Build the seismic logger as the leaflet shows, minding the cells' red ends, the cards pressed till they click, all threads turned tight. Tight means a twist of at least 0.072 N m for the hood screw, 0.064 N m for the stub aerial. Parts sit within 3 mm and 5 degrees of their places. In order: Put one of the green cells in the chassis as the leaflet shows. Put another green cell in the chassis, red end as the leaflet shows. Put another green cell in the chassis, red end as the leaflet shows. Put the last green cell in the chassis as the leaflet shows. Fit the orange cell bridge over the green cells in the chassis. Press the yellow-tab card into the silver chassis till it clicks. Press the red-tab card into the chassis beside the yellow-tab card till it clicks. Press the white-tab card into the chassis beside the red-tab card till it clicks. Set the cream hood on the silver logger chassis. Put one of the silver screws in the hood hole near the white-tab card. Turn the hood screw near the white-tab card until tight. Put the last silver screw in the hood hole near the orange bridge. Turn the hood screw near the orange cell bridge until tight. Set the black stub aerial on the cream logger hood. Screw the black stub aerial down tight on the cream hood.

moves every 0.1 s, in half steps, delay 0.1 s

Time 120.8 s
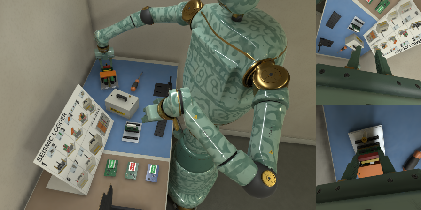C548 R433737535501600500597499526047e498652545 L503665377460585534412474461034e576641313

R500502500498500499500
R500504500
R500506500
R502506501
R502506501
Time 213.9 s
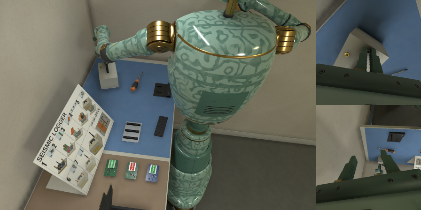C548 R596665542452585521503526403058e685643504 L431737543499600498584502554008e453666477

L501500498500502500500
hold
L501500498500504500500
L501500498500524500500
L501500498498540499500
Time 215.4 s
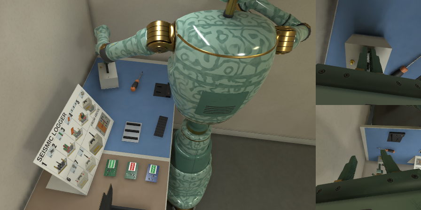C548 R596665542452585521503526403058e685643504 L431737543499600498599502513012e453666477

L500498500500500500500
hold
L500494500
L501468498
L505440496500494500500
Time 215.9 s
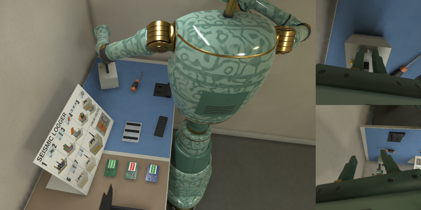C548 R596665542452585521503526403058e685643504 L431736543499600498599501513020e452666477

L527440485500470500500
L554454473500444500500
L575474464501420498500e481496453
L591492456501406498500
L601500453499400497500
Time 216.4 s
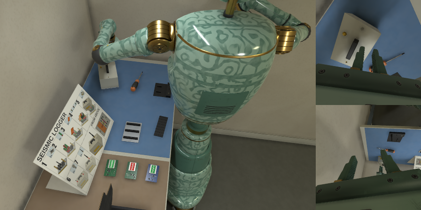C548 R596665542452585521503526403058e685643504 L444724537499600499582502557020e446662467

L608502450499404497500
L615506449499416497500
L619512450498434499500
L623516452498454499500e518532496
L624518454499472497500e529544502
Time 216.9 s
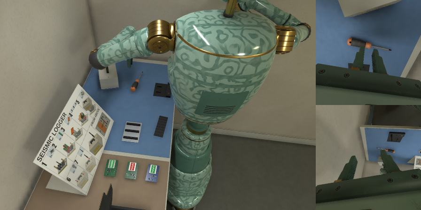C548 R596665542452585521503526403058e685643504 L474725524498600499521501598020e444662459

L625518453499478497500e534546505
L624514450499478497500e539546508
L620510445499472497500e544548511
L616506443498468499500e549550511
L617502442500466500500e558552511
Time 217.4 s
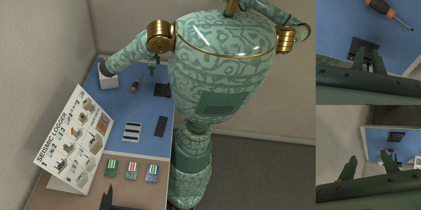C548 R596665542452585521503526403058e685643504 L507729511500600500496500600020e454675461

L613504444500464500500e566552509
L591522455499470497500e561548497
L564538467499478497500
L533528482500488500500
L510508494500496500500
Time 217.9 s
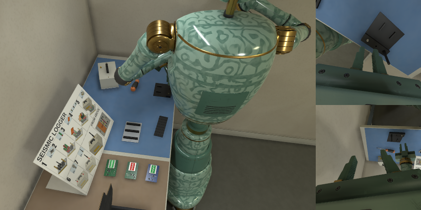C548 R596665542452585521503526403058e685643504 L532734499500600500471500596020e470688461

hold
L498500499
L498504499
L499526502
L500552504
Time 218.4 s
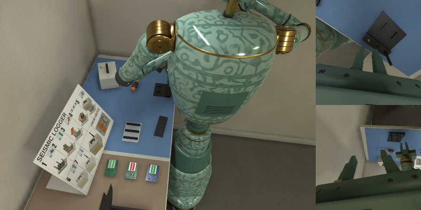C548 R596665542452585521503526403058e685643504 L532736499500600500470500595020e471689460

L501566503501500498500
L500568500
L498556499
L500538500
L500520500
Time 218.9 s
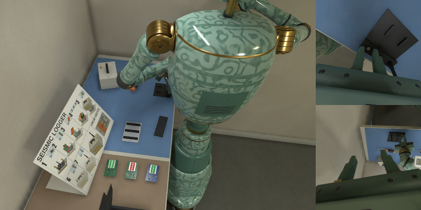C548 R596665542452585521503526403058e685643504 L532752499501600500470500595020e473690457

hold
hold
hold
L501500498
L501504498
L501506498
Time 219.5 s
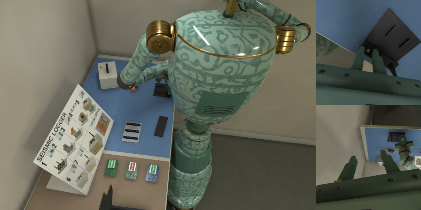C548 R596665542452585521503526403058e685643504 L532754499501600500470500595020e473691457

L501508498
L501510498
L500510500
L500500500
hold
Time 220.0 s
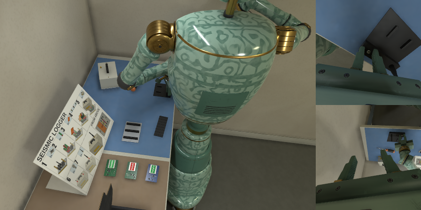C548 R596665542452585521503526403058e685643504 L532755499501600500470500595020e474691457

hold
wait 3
L498498499
L498498499500500500480
hold
hold
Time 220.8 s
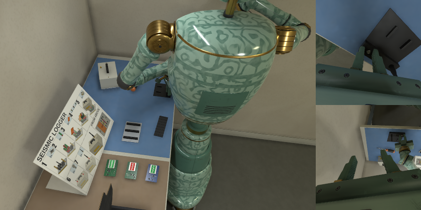C548 R596665542452585521503526403058e685643504 L532755499501600500470500595019e473691457

hold
hold
hold
L499480497
L499456497
L498426499
